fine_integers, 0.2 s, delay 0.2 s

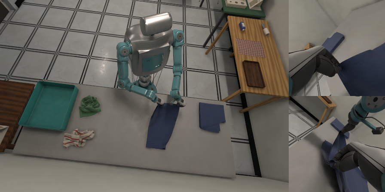R 449 -40 929, 0 0 -100, 60 80 0, 0, tips 12 44 123, 23 54 125, 4 58 126. L 538 147 929, 0 0 -100, -62 -78 0, 0, tips 14 -42 122, 16 -57 125, 3 -56 124. Base. Camera 783 -407 2195, -34 19 -92, 36 93 6
44901,-3956,92857,9999,29765,-21,0,1188,4380,12266,2276,5412,12464,366,5795,12557,53846,14653,92876,29647,-10360,-29,0,1389,-4238,12232,1649,-5693,12493,338,-5603,12412,0,0,0

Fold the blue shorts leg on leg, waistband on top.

44881,-3958,92868,10000,29761,-26,0,1866,7042,10936,1951,3687,11644,455,4658,12021,53834,14655,92877,29647,-10361,-25,0,1871,-6844,10926,1994,-3608,11585,479,-4899,12008,-1842,874,-1
